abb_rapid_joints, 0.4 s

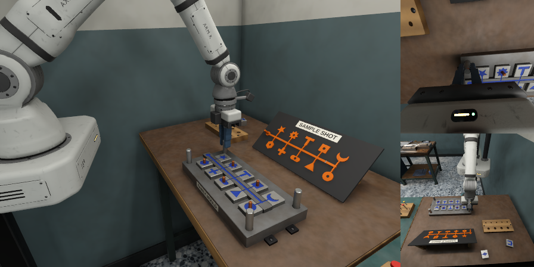R joints -10 44 107 0 28 -4, 568 91 66, 0 0 -100, 24 -97 0, 15. Torso joints 584. Base. Camera 352 -566 400, 18 90 -40, 98 -22 -4
MoveAbsJ [-10.1,43.9,107.4,0.3,28.4,-4.2], vmax, fine, tool0;
g_MoveTo 14.8;
Set_torso [584.1];
Set_base [0.0,0.0,0.0];

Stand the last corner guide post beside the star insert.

g_MoveTo 28.8;
Set_base [-0.1,0.0,0.0];
